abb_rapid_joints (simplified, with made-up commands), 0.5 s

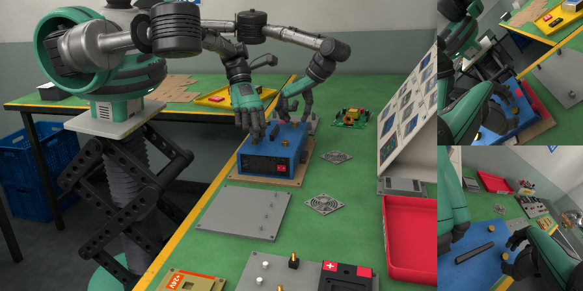R joints 108 13 -110 109 77 -104 152, 413 -28 100, 0 -1 -100, 54 -84 1, 31, tips 15 24 124, 23 70 125, 6 69 125, -10 40 66, -21 39 60. L joints 92 17 -94 56 112 -112 -139, 498 108 99, 0 0 -100, 100 -4 0, 30, tips 15 -24 124, 24 -70 125, 6 -69 125, -10 -40 66, -21 -40 60. Torso joints 241. Base. Camera 670 -931 492, -34 85 -41, 94 34 -8
T_ROB_R: MoveAbsJ [107.7,12.5,-109.7,108.9,77.0,-103.7,152.3], v10, fine, tool0;
T_ROB_R: g_MoveTo 30.9;
T_ROB_R: Set_thumb [15.1,23.7,124.0];
T_ROB_R: Set_index [23.4,69.9,124.8];
T_ROB_R: Set_middle [6.0,69.5,124.9];
T_ROB_R: Set_ring [-9.8,40.0,65.9];
T_ROB_R: Set_little [-20.8,39.1,59.7];
T_ROB_L: MoveAbsJ [92.4,16.6,-93.5,56.5,112.2,-112.3,-138.6], v10, fine, tool0;
T_ROB_L: g_MoveTo 30.4;
T_ROB_L: Set_thumb [15.1,-24.3,124.0];
T_ROB_L: Set_index [24.0,-70.1,124.9];
T_ROB_L: Set_middle [6.0,-69.3,124.8];
T_ROB_L: Set_ring [-10.0,-40.2,65.6];
T_ROB_L: Set_little [-21.3,-39.6,59.7];
Set_torso [241.5];
Set_base [0.0,0.0,0.0];

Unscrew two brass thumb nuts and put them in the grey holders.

T_ROB_R: MoveAbsJ [105.5,10.8,-109.6,105.0,79.3,-105.4,157.8], v40, fine, tool0;
T_ROB_R: Set_thumb [15.3,23.5,124.0];
T_ROB_R: Set_index [23.4,70.1,124.9];
T_ROB_R: Set_middle [6.0,68.9,124.9];
T_ROB_R: Set_ring [-9.8,40.3,66.5];
T_ROB_R: Set_little [-20.4,39.1,59.8];
T_ROB_L: MoveAbsJ [93.9,14.7,-98.5,55.8,112.3,-111.9,-145.9], v40, fine, tool0;
T_ROB_L: Set_thumb [15.2,-24.0,124.0];
T_ROB_L: Set_middle [5.8,-68.7,124.9];
T_ROB_L: Set_ring [-10.1,-40.5,66.3];
T_ROB_L: Set_little [-21.1,-39.6,59.3];
Set_base [-0.1,-0.1,0.0];
